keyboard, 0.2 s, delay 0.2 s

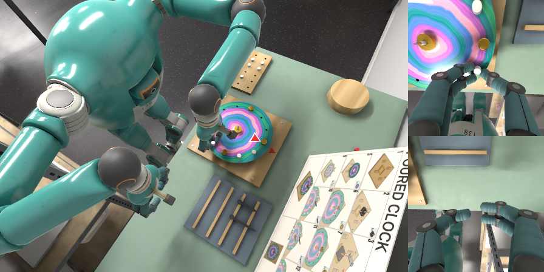R -182 620 127, 1 100 1, -46 1 -89, 15, tips 0 -17 130, 12 15 130, -12 16 130. L -42 686 302, 0 100 1, -54 1 -84, 7, tips 0 16 145, 12 -11 147, -12 -6 145. Base. Camera 1594, -9 90 42, 100 10 0

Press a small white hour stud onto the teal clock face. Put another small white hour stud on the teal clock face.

L> r3 z3 thumb 0 -2 0
